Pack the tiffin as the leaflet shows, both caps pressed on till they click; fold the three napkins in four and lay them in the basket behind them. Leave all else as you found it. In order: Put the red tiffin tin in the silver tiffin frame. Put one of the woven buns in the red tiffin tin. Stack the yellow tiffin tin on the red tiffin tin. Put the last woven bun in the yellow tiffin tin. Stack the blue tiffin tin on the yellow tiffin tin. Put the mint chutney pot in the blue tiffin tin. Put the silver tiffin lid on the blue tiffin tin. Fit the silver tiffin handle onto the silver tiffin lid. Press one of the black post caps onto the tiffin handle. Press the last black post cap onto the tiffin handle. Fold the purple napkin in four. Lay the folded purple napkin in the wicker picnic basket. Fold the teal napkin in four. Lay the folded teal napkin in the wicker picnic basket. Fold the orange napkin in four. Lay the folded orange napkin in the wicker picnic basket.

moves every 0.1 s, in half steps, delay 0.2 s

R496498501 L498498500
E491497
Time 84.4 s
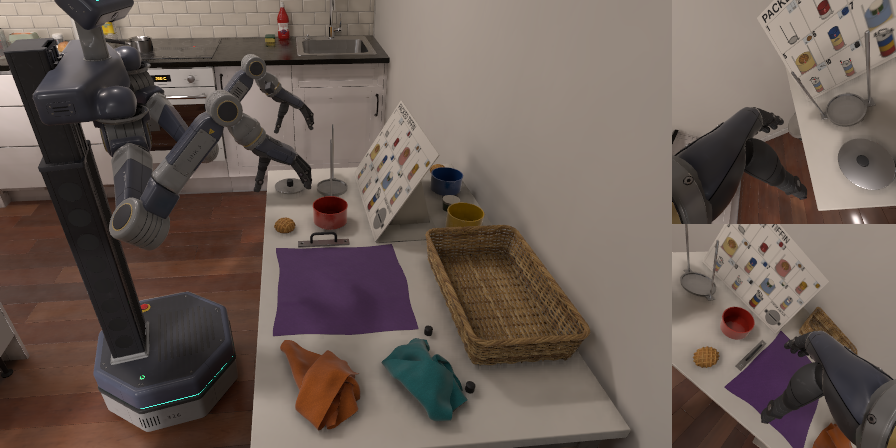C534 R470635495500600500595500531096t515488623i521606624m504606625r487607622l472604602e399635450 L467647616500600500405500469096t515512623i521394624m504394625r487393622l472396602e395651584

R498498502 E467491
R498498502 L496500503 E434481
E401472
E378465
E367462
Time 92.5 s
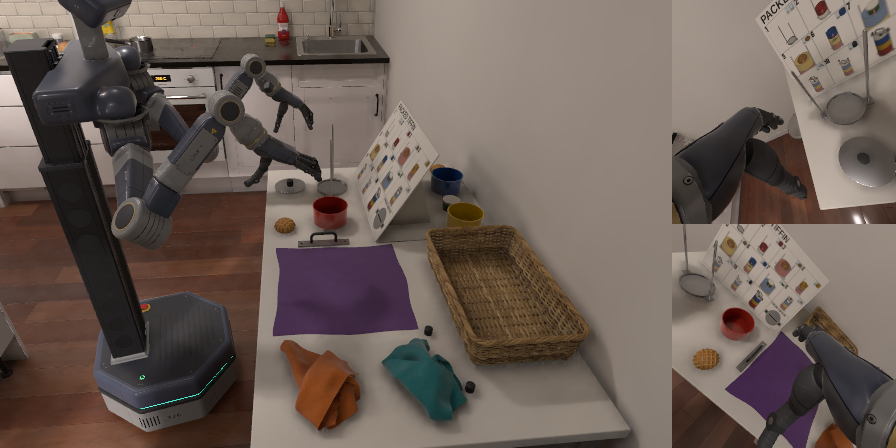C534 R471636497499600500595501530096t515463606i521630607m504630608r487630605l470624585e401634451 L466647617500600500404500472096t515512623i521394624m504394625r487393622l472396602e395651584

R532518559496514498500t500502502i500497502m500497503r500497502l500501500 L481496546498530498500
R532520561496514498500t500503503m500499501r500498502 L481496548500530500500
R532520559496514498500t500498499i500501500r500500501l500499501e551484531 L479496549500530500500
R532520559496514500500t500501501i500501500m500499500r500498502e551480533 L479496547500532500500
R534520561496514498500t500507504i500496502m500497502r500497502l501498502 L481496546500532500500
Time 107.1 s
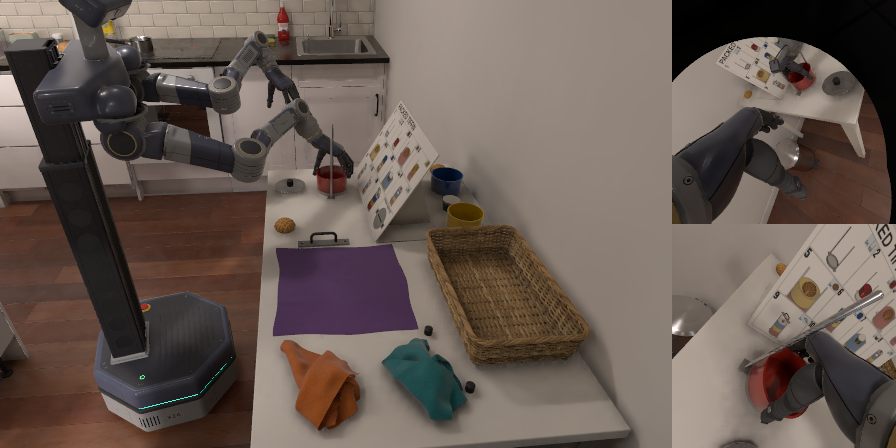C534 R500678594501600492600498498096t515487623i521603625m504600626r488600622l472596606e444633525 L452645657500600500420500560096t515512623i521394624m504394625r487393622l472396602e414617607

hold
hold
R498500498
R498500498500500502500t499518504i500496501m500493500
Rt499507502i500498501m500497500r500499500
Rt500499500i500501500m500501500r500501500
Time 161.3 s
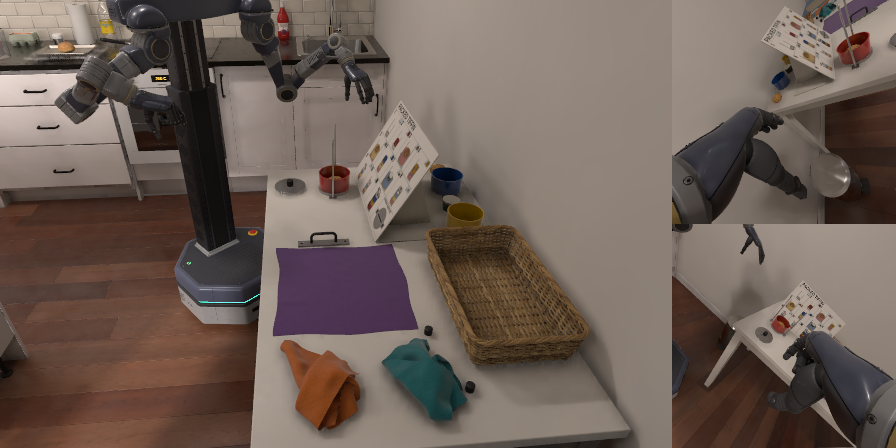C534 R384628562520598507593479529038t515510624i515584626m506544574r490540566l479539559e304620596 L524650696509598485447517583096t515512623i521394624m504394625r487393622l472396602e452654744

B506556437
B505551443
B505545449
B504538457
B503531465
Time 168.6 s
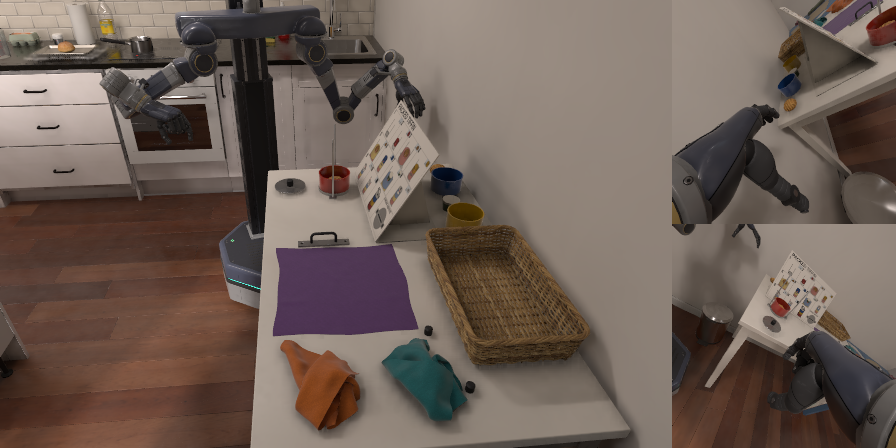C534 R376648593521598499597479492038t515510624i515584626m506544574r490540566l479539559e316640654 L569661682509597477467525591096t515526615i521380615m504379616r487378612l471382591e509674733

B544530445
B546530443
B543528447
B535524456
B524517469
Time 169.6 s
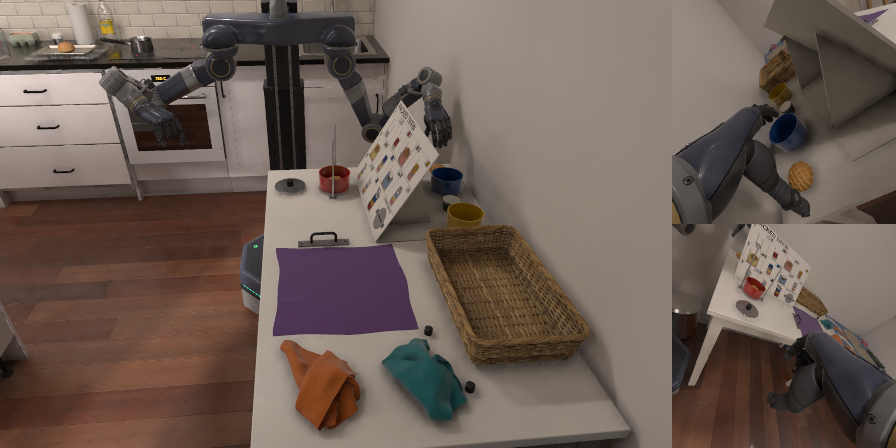C534 R374648585520598493592479466038t515510624i515584626m506544574r490540566l479539559e332640660 L583662620502597476492524597096t515528614i521379615m504379616r487378612l471382591e539674684

hold
hold
hold
hold
hold
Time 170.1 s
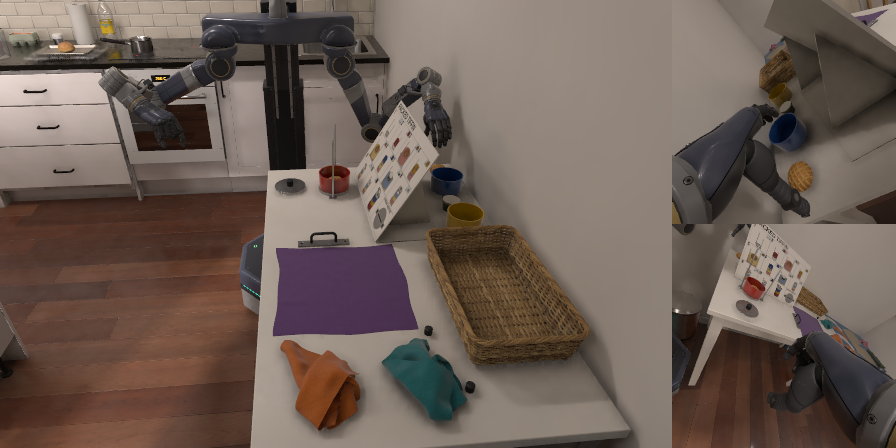C534 R374648584520598494592479466038t515510624i515584626m506544574r490540566l479539559e332640660 L583662620502597476492524597096t515528614i521379615m504379616r487378612l471382591e539674684

L502502497
L504504489
L507506476502500501500
L510508467
L514508457503500499500
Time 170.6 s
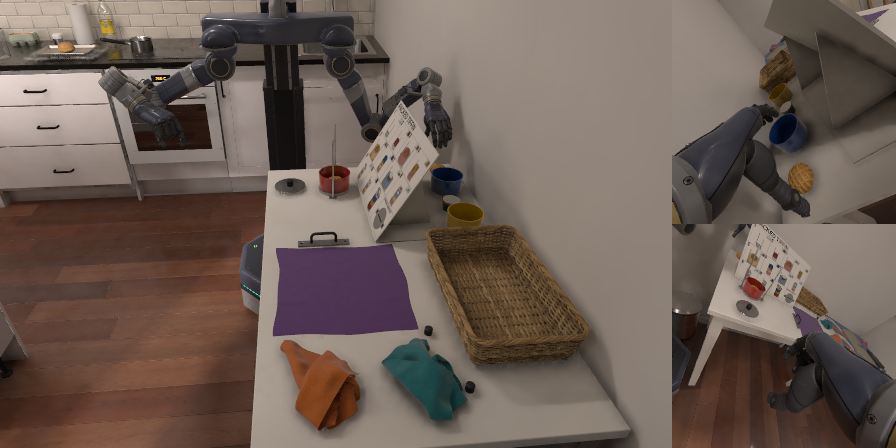C534 R374648585520598494592479466038t515510624i515584626m506544574r490540566l479539559e332640660 L584662618502597476492524597096t515528614i521379615m504379616r487378612l471382591e539674683

L514510452503500499500
L511510449503500499500
L510508448
L510504448500500500500
L507502448
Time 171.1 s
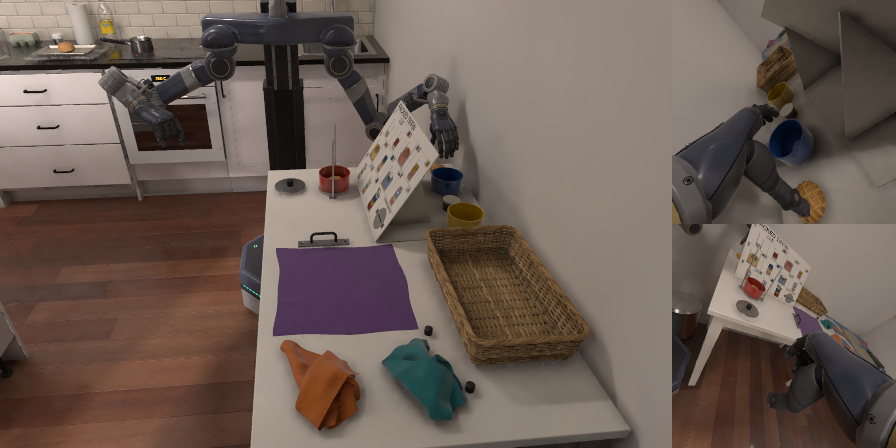C534 R374648585520598494592479466038t515510624i515584626m506544574r490540566l479539559e332640660 L587665605502598479492521598096t515528614i521379615m504379616r487378612l471382591e544672679

L505500447
L505500447
L505500447e521484480
L503500446
L505500447
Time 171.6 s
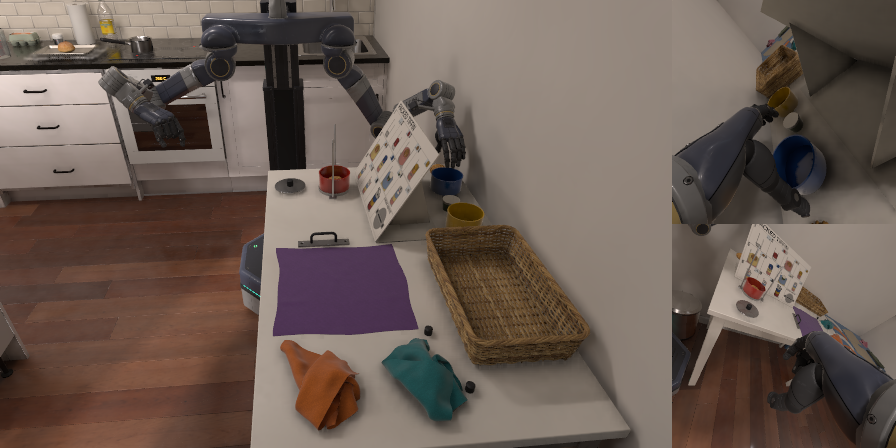C534 R374648585520598494592479466038t515510624i515584626m506544574r490540566l479539559e332640660 L589666590501598479492521598096t515528614i521379615m504379616r487378612l471382591e549668673

L505500447
L505500452
L504498461
L502498473
L502498485
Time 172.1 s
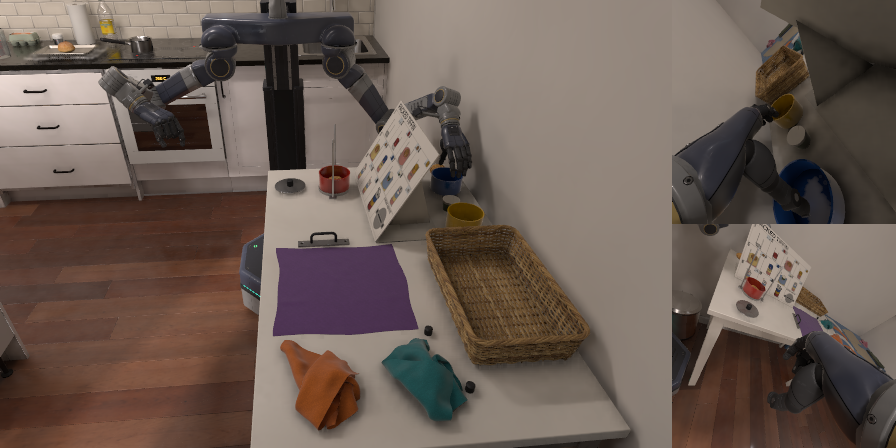C534 R374648585520598494592479466038t515510624i515584626m506544574r490540566l479539559e332640660 L590666576501598479492521598096t515528614i521379615m504379616r487378612l471382591e554663666

hold
L500498500
hold
L499500502
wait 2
Le493502492
Le480510475
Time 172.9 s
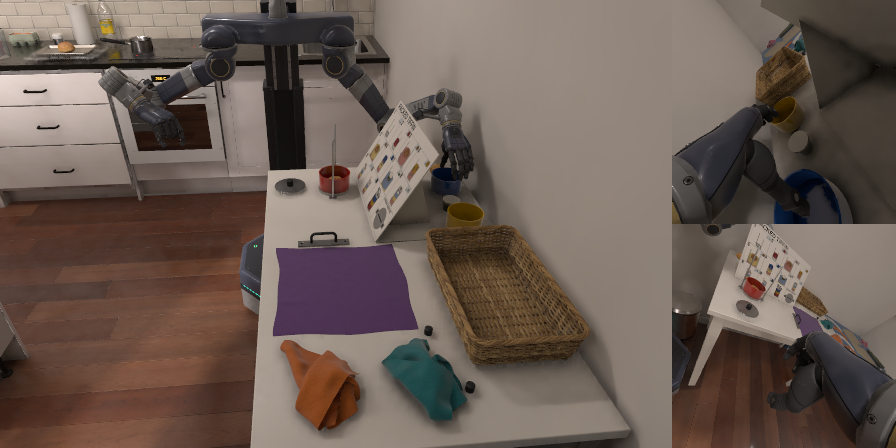C534 R374648585520598494592479466038t515510624i515584626m506544574r490540566l479539559e332640660 L591666572502598479492521597096t515528614i521379615m504379616r487378612l471382591e555662663

L499498502e469516459
Le465514452
Le464510454
Le466506455
Le467504453
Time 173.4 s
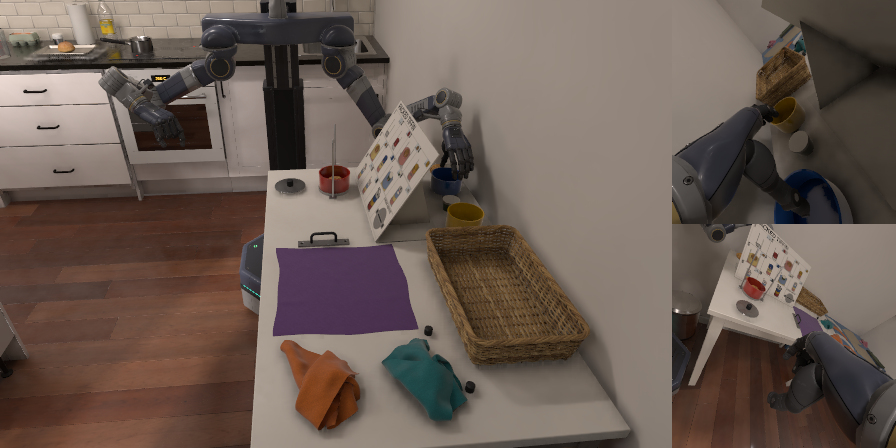C534 R374648585520598494592479466038t515510624i515584626m506544574r490540566l479539559e332640660 L591666572502598479492521597096t515528614i521379615m504379616r487378612l471382591e549665656

Le467500453
Le467496453
Le467492453
Le467490453
Le470486452
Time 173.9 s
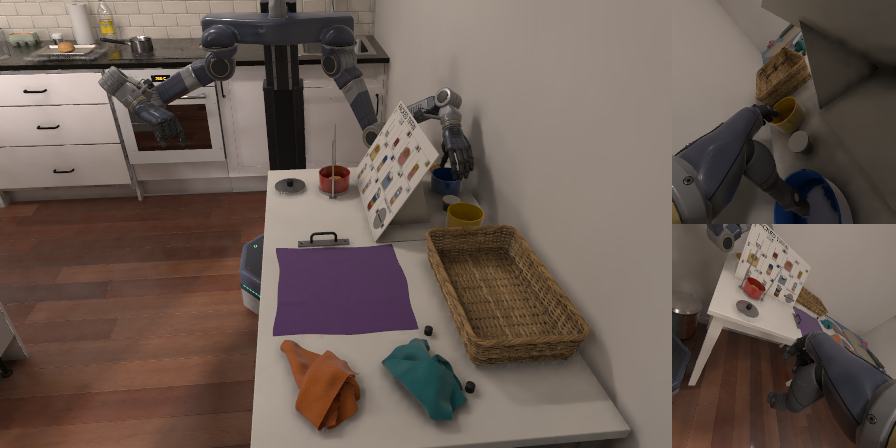C534 R374648585520598494592479466038t515510624i515584626m506544574r490540566l479539559e332640660 L591666572502598479492521597096t515528614i521379615m504379616r487378612l471382591e539666643

Le470482452
Le470478452
Le470474452
Le470470452
Le472464453
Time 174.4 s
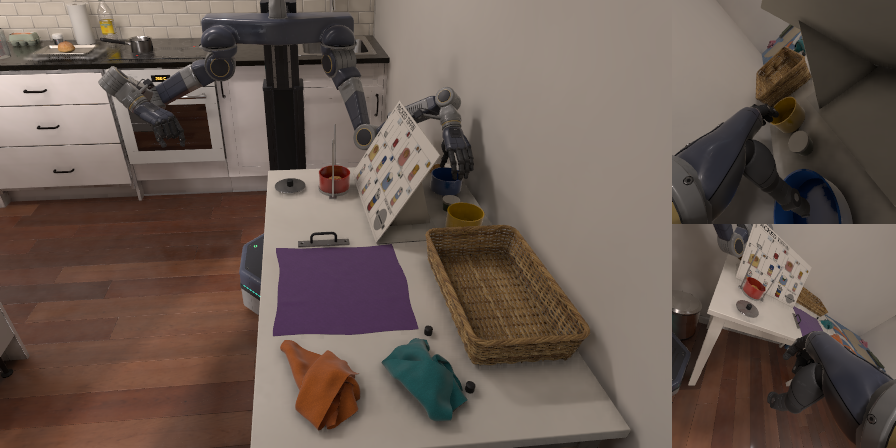C534 R374648585520598494592479466038t515510624i515584626m506544574r490540566l479539559e332640660 L591666572502598479492521597096t515528614i521379615m504379616r487378612l471382591e531662631

Le472460453
Le473456454
Le477452456
L501498503e478446459
Le479442460
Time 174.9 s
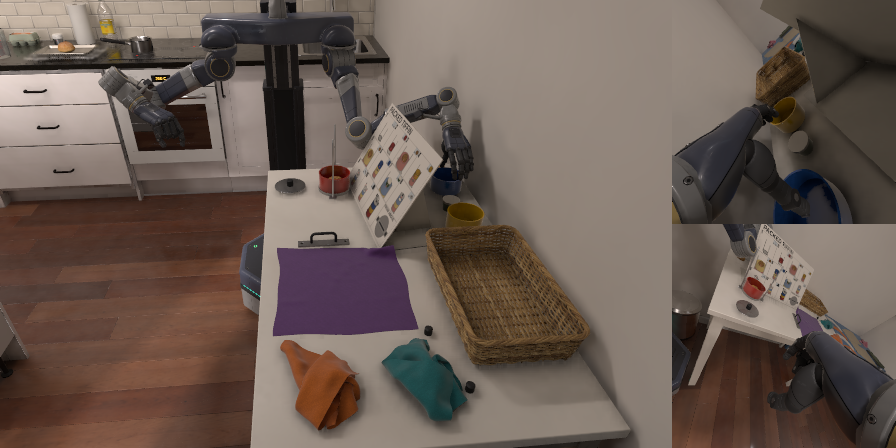C534 R374648585520598494592479466038t515510624i515584626m506544574r490540566l479539559e332640660 L591666572502598479492521597096t515528614i521379615m504379616r487378612l471382591e523652618

Le482438464
Le484436468
Le488438472
hold
hold
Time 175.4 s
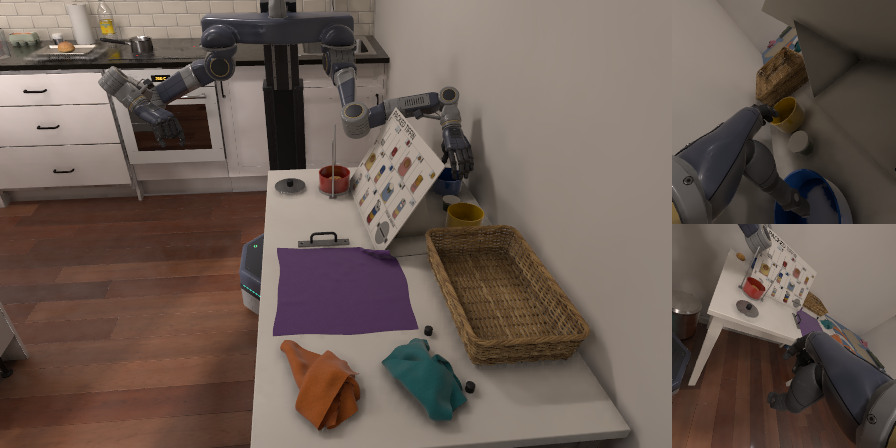C534 R374648585520598494592479466038t515510624i515584626m506544574r490540566l479539559e332640660 L591666572502598479492521597096t515528614i521379615m504379616r487378612l471382591e518636608

hold
hold
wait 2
Le504532514
Le510560527
Le513566533
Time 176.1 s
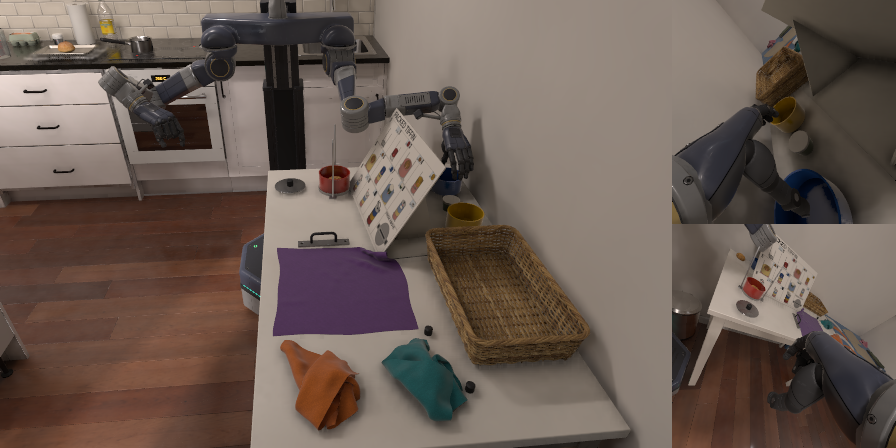C534 R374648585520598494592479466038t515510624i515584626m506544574r490540566l479539559e332640660 L591666572502598479492521597096t515528614i521379615m504379616r487378612l471382591e517631606

Le517562535
Le519558539
Le522554541
Le524548542
Le526544543
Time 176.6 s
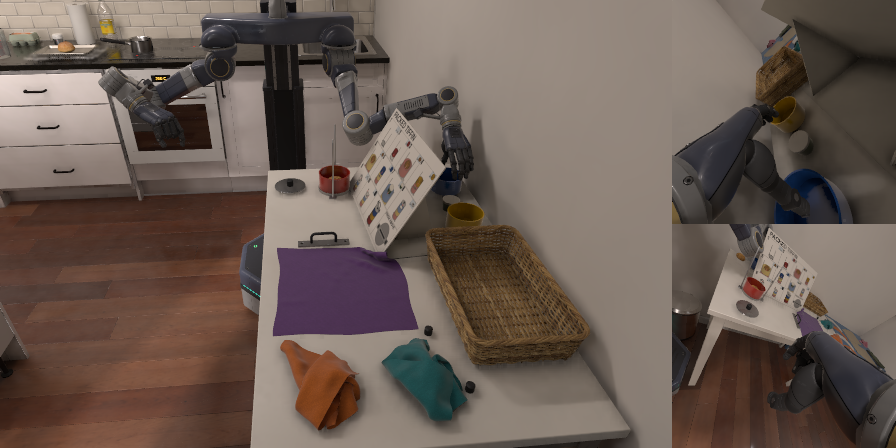C534 R374648585520598494592479466038t515510624i515584626m506544574r490540566l479539559e332640660 L591666572502598479492521598096t515528614i521379615m504379616r487378612l471382591e521648615

Le527538546
Le528534547
Le528530547
Le531526546
Le531522546
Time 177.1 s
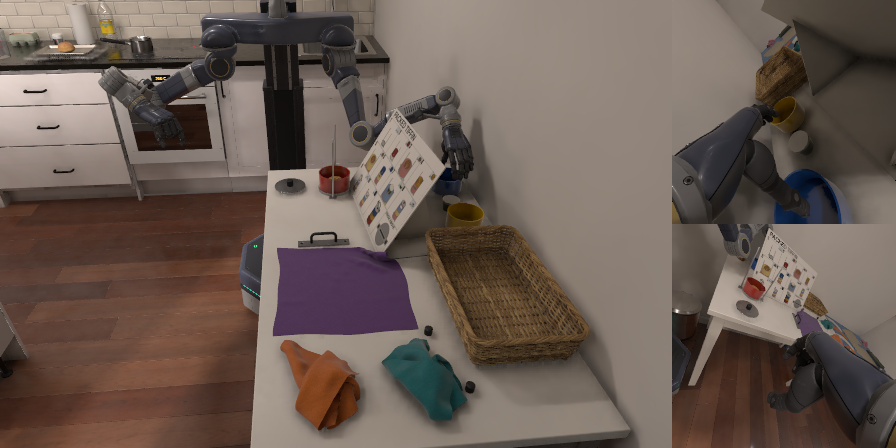C534 R374648585520598494592479466038t515510624i515584626m506544574r490540566l479539559e332640660 L591666572502598479492521598096t515528614i521379615m504379616r487378612l471382591e528659627

Le531518546
Le522512534
hold
hold
hold
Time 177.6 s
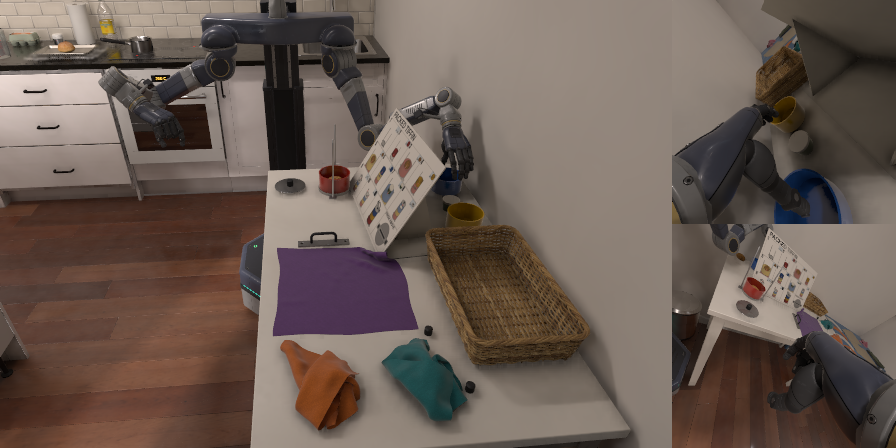C534 R374648585520598494592479466038t515510624i515584626m506544574r490540566l479539559e332640660 L591666572502598479492521598096t515528614i521379615m504379616r487378612l471382591e536665638

L500498500
L500492493e506496501
L499484481497502498500e514494504
L498478471495504497500e520492505
L496474463495504497500e526488506
L495470458495504497500e532484509
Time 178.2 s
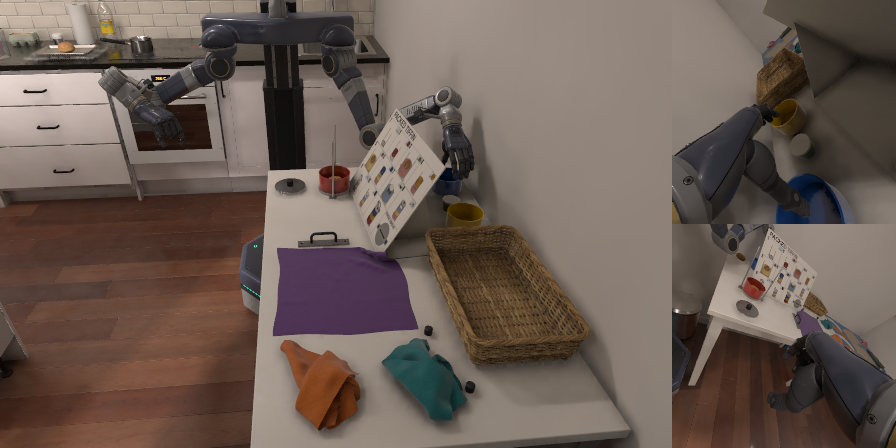C534 R374648585520598494592479466038t515510624i515584626m506544574r490540566l479539559e332640660 L591664570502598478493522597096t515528614i521379615m504379616r487378612l471382591e538664639

L493472457495504497500e537480512
L493478457497504498500e539478516
L494486459e541476517
L495496465500502500500e542476520
L499504474502500501500e540476523
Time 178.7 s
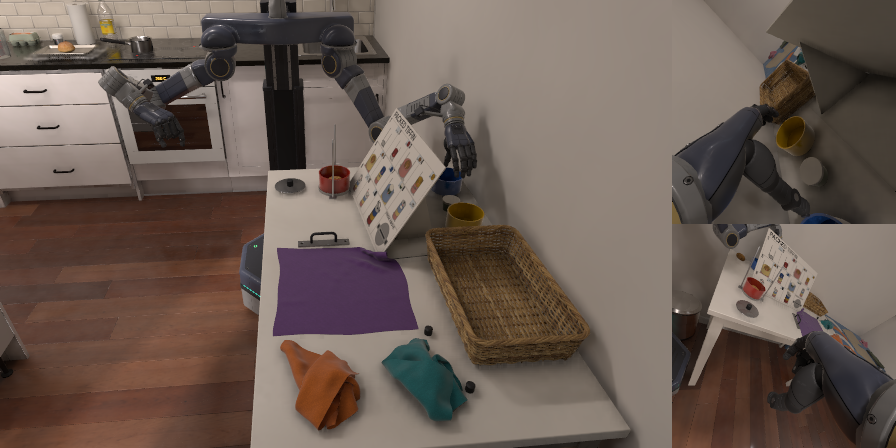C534 R374648585520598494592479466038t515510624i515584626m506544574r490540566l479539559e332640660 L589658558504597475497525597096t515528614i521379615m504379616r487378612l471382591e547659642

L504512481503498502500e537476524
L506518490503496502500e534476525
L509520496505494503500e529478522
L513520501504494505500e524482519
L512518503502496504500e517486515
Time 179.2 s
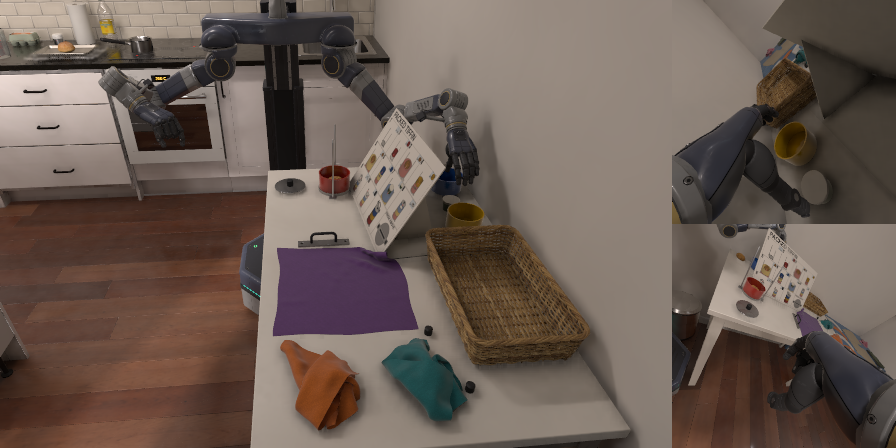C534 R374648585520598494592479466038t515510624i515584626m506544574r490540566l479539559e332640660 L589660551503597478496522597096t515528614i521379615m504379616r487378612l471382591e558652648

L510512503502496501500e512490512
L502506504
hold
hold
L501498498
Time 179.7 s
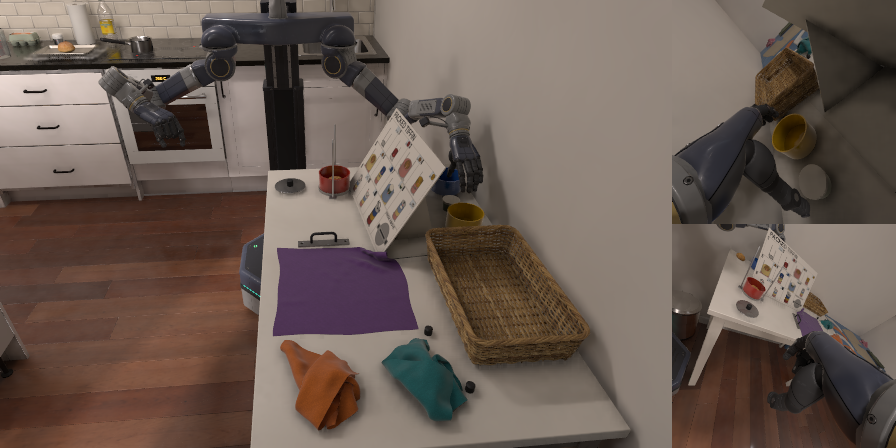C534 R374648585520598494592479466038t515510624i515584626m506544574r490540566l479539559e332640660 L592664551502598481492519598096t515528614i521379615m504379616r487378612l471382591e562649651

L501500494t500499500i500501500r500501501l500501501
L502500485503500499500t500495502i500503501m500501500
L501502478t500497501i500503502m500503502r500503502l500501502
L501502470502500497500t500495503i500502501m500502501r500502501l500502502
L502504469502498497500t500500501i500500501m500502502r500503502
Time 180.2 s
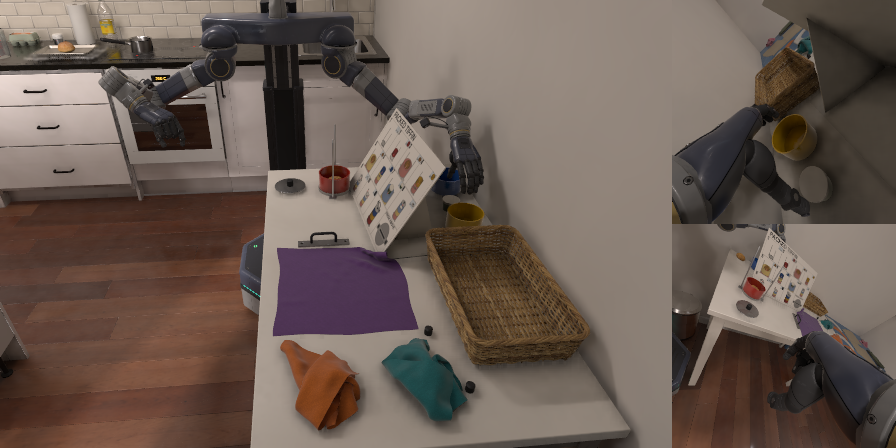C534 R374648585520598494592479466038t515510624i515584626m506544574r490540566l479539559e332640660 L592665549502598482492518598096t515526615i521380615m504379616r488379613l471383592e562648650

L503504467502498497500t500498501m500501500l500502501
L505504468502500497500t500490504i500505502m500503501r500502502l500501501
L505502468502500497500t500499500i500503502m500502502
L503504467t500497501i500503501m500501500r500502501l499500500
L504504470502500497500t500489503i500507503m500504501r500502501
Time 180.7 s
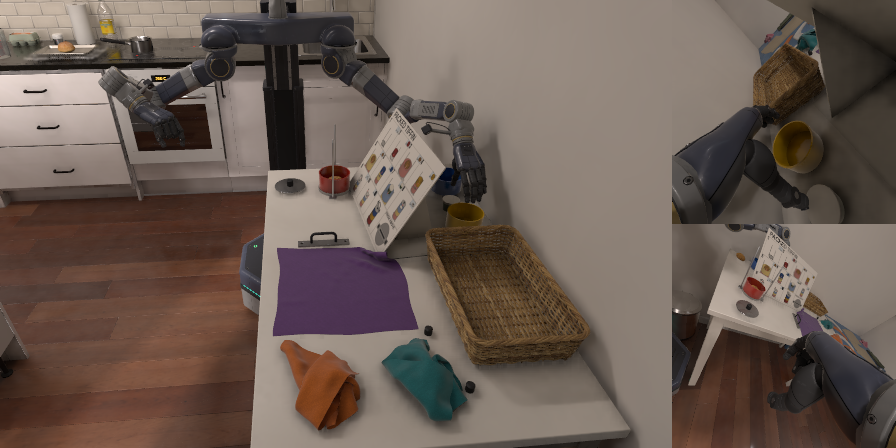C534 R374648585520598494592479466038t515510624i515584626m506544574r490540566l479539559e332640660 L593666540504599484492516598096t515520618i521383617m504383618r488383615l472388597e561642642

L503502474t500502500i500501502m500502502l500501500
L500500484501498498500t500497502i500501501m500501501
L501500491t500508497i500497499m500499501
Lt500504498
Li500499500m500500501l500500501
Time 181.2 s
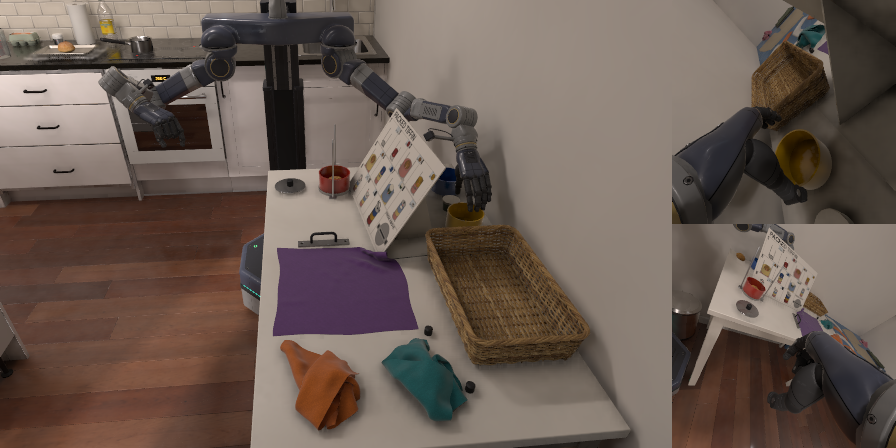C534 R374648585520598494592479466038t515510624i515584626m506544574r490540566l479539559e332640660 L594667532506599486491514599096t515516620i521387620m504386620r488385617l472389597e559636634

hold
Lt500501500
hold
L499502502
L499504502l500499499
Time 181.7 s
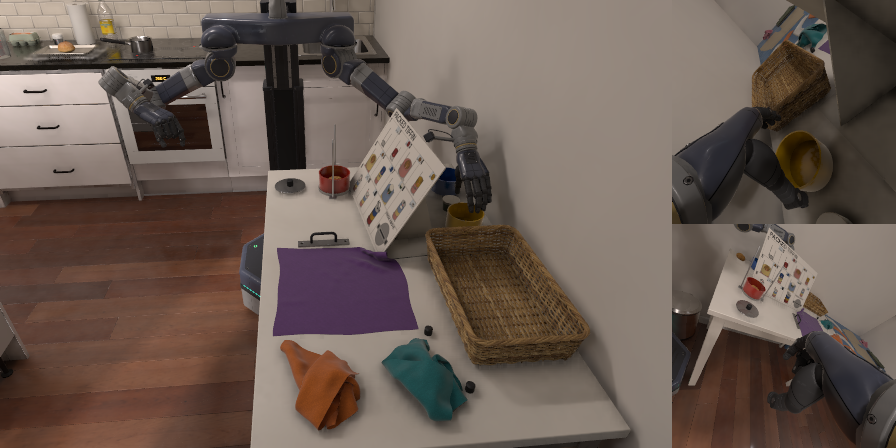C534 R374648585520598494592479466038t515510624i515584626m506544574r490540566l479539559e332640660 L594667532506599486491514599096t515520618i521386620m504385621r488385617l472388597e559636633

L499510502
L498514503
L498518503
L499520502
L499522502
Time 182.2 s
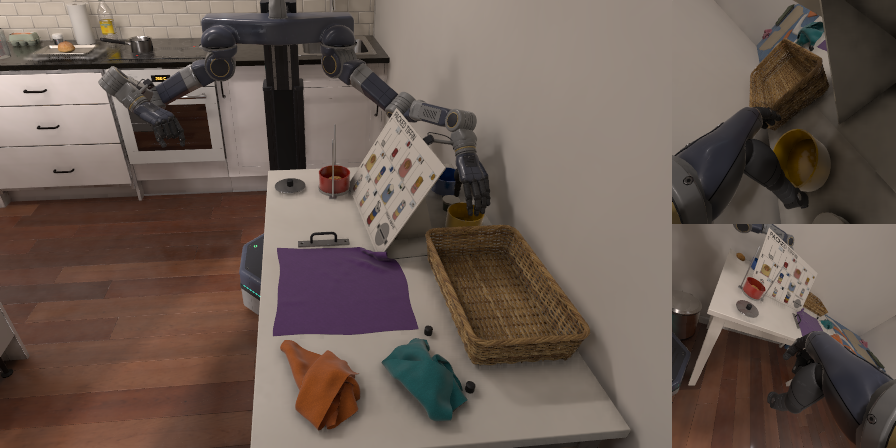C534 R374648585520598494592479466038t515510624i515584626m506544574r490540566l479539559e332640660 L594670532506599486491514599096t515520618i521386620m504385621r488385617l472390598e559637634

L499522502500502500500
L499522502
L497520501
L496518502
L498516503
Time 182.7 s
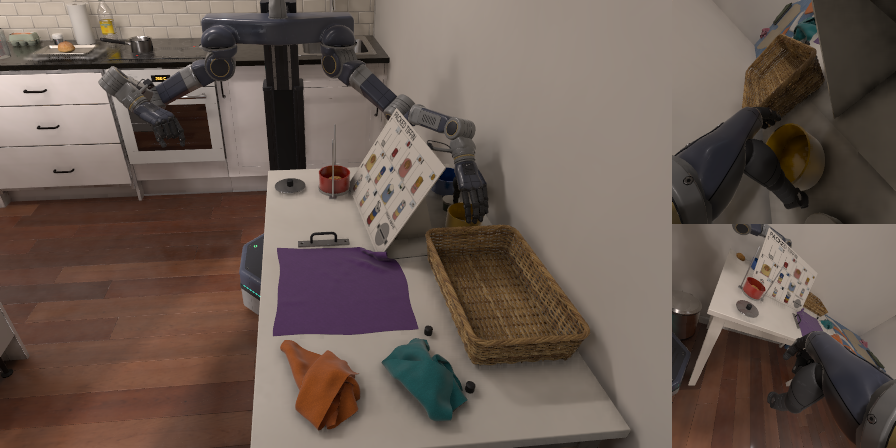C534 R374648585520598494592479466038t515510624i515584626m506544574r490540566l479539559e332640660 L594676532506599486492514599096t515520618i521386620m504385621r488385617l472390598e558639633

L499510502
L499506502
L499502502
hold
hold
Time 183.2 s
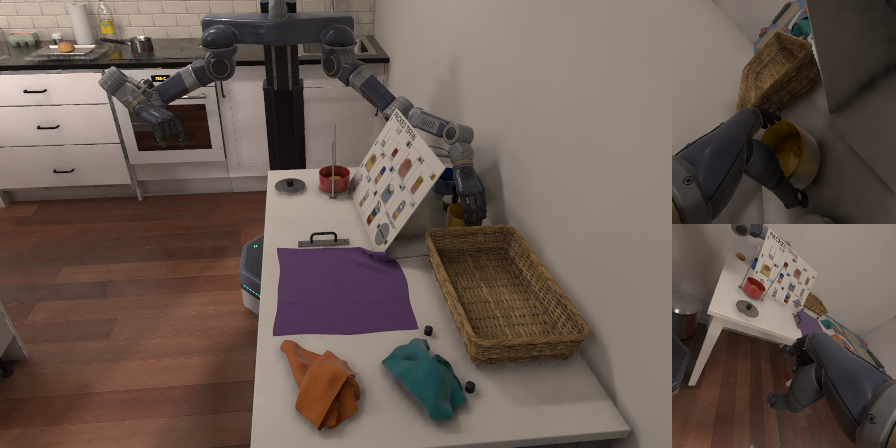C534 R374648585520598494592479466038t515510624i515584626m506544574r490540566l479539559e332640660 L593680532506599486492514599096t515520618i521386620m504385621r488385617l472390598e557641634

Lt500496503i500505503m500505503r500504503l500508506
Lt500495503r500505503l500509506
Lt500494503i500506503m500506503r500506503
Lt500494503i500506503m500506502r500506502l500504502
Li500504502m500505502r500505502l500504502
Lt500498501i501500500m500505501r500504501
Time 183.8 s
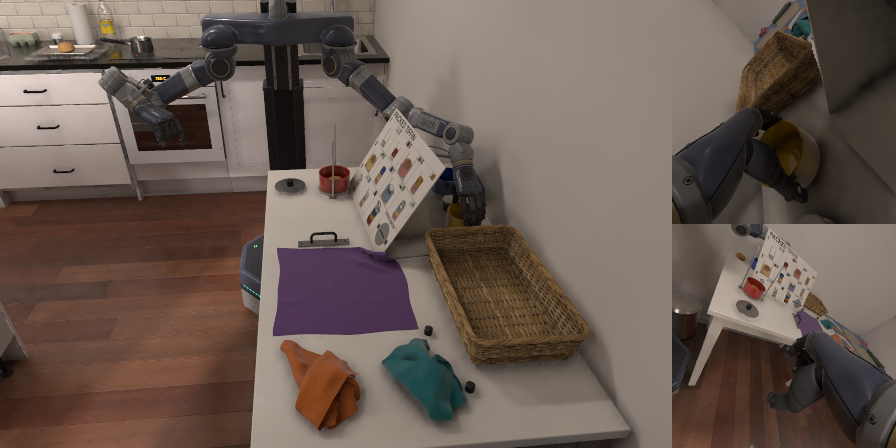C534 R374648585520598494592479466038t515510624i515584626m506544574r490540566l479539559e332640660 L593680532506599486492514599096t515515621i521391623m504391624r488390620l472399604e557641634

Lt500496501i500503501m500499500r500505501l500498499
Lt500490503i500507502m500501500
hold
hold
hold
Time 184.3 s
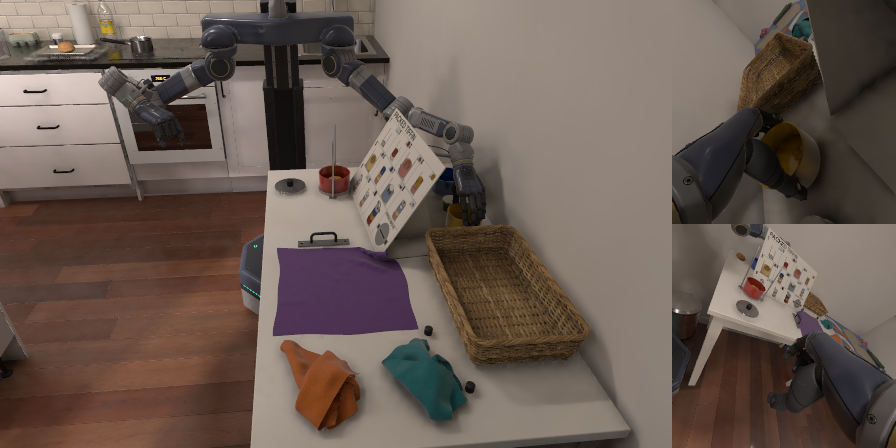C534 R374648585520598494592479466038t515510624i515584626m506544574r490540566l479539559e332640660 L593679531506599486492515599096t515513623i521393623m504395625r488397622l472399604e557641634

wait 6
L501500503
L500494504503500499500
L501486505
L502478504
L501472505502498501500e510482499
L502468508t500490503m500504501r500501500l500501500
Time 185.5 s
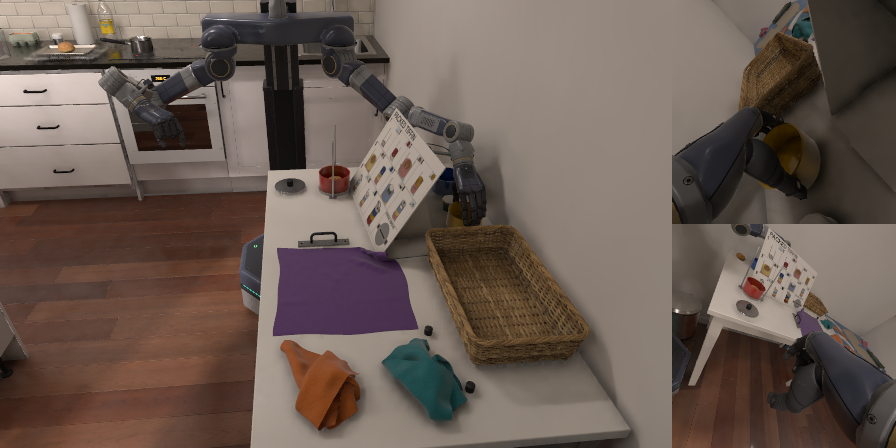C534 R374648585520598494592479466038t515510624i515584626m506544574r490540566l479539559e332640660 L594678532506599487492514599096t515512623i521396625m504395625r487397622l472399604e557640634

L504468509t500489503i499503501m500505501l500503502
L503470511t500490502i500503501m500505500r500501500
L501470514t500492502
L501476514t500493501i500503501m500502500r500501500
Lt500507498i500497499m500503500r500504500l500501501
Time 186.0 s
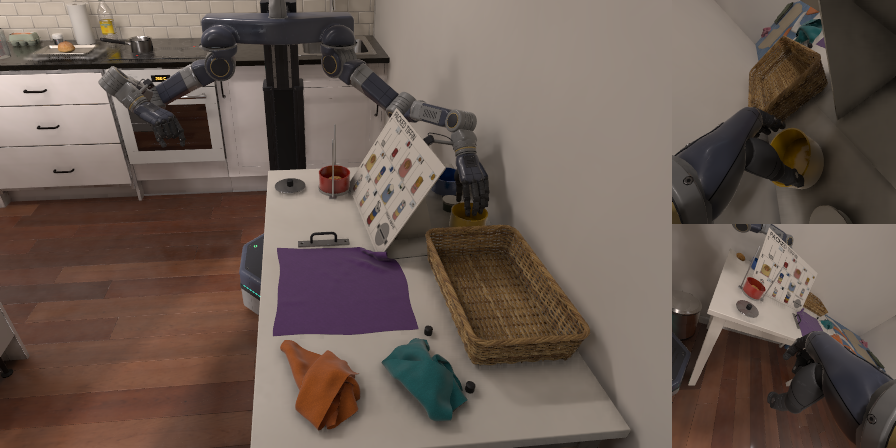C534 R374648585520598494592479466038t515510624i515584626m506544574r490540566l479539559e332640660 L594670534506599487491513599081t515498627i521403627m504400626r488398622l472402606e559638635

Li500496498m500504500l500502501
Lt500508497i500498498m500504499r500504500l500503501
L499498502t500501499i500501499m500504500r500504500l500505502
Lt500498499i500504500m500505500r500504500l500505502
Lt500496500i500505500m500505500r500504500l500506501
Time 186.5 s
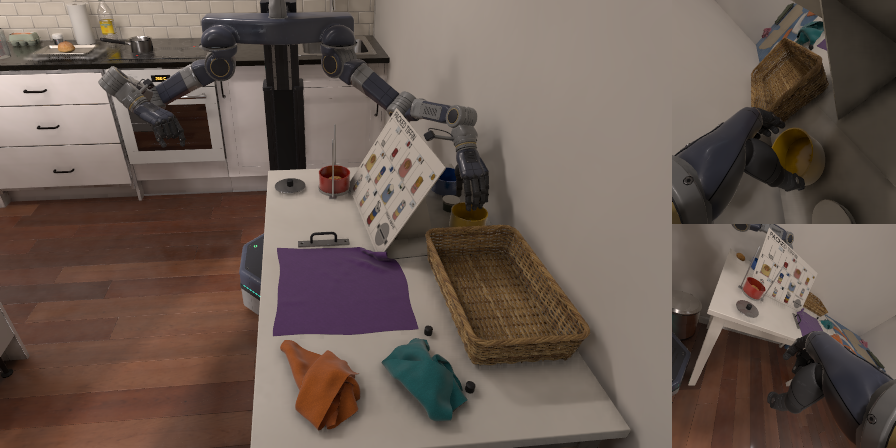C534 R374648585520598494592479466038t515510624i515584626m506544574r490540566l479539559e332640660 L595668535506599487491513599084t515502625i521403626m504405625r488403622l473406607e560637636

Lt500496500m500505500r500504500
Lt500495500i500504500m500505500r500504500l500504500
Lt500496500i500504500m500505500r500504500l500504500
Lt500496500i500504500m500505500r500504500l500505500
Lt500496500i500504500m500505500r500505500l500504500
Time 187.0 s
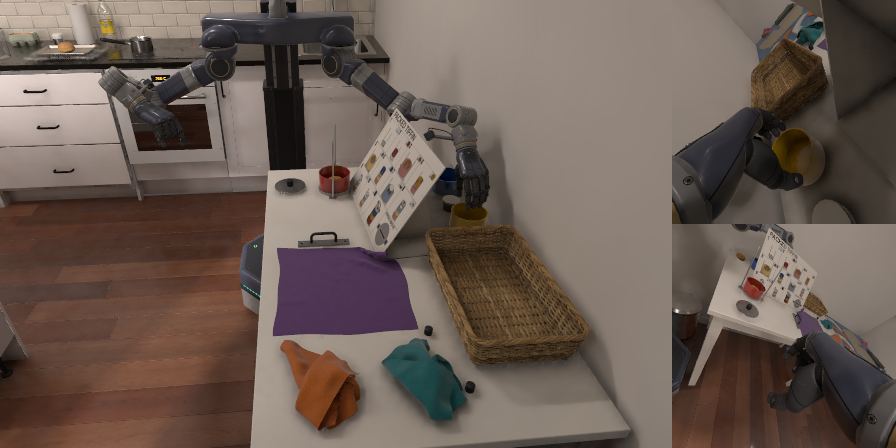C534 R374648585520598494592479466038t515510624i515584626m506544574r490540566l479539559e332640660 L595668535506599487491513599071t515496625i521409626m504413625r488410622l473415609e560637636

Lt500496500i500504500m500505500r500505500l500504500
Lt500496500i500504500m500505500r500505500l500504500
Lt500496500i500504500m500505500r500505500l500504500
Lt500496500i500505500m500505500r500505500l500504500
Lt500496500i500504500m500505500r500505500l500504500
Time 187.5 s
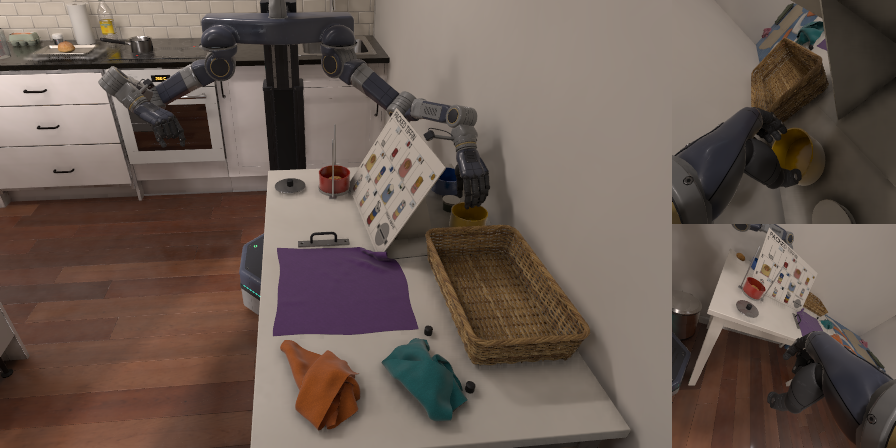C534 R374648585520598494592479466038t515510624i515584626m506544574r490540566l479539559e332640660 L595668535506599487491513599058t515491625i521415626m504420625r488417622l473422609e560637636

Lt500496500i500505500m500505500r500505500l500505500
Lt500495500i500505500m500505500r500505500l500504500
Lt500495500i500505500m500505500r500505500l500505500
Lt500495500i500505500m500505500r500505500l500505500
Lt500495500i500506500m500505500r500505500l500505500
